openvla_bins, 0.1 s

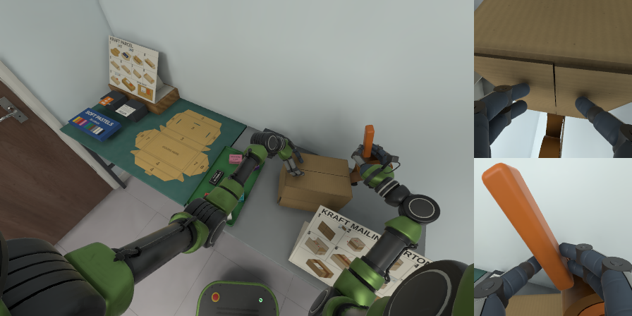R 442 -30 698, 17 -71 68, 99 13 -11, 18, tips 0 -16 145, 12 14 145, -12 22 146. L 265 36 865, 66 64 40, 30 -71 64, 54, tips 0 35 145, 12 -35 146, -12 -38 147. Base. Camera 933, 0 -59 -81

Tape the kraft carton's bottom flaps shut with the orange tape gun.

118 128 130 126 138 121 5 128 128 128 128 128 128 128 128 128 128 128 128 128 128 128 121 128 128 128 128 128 128 128 128 128 128 128 128
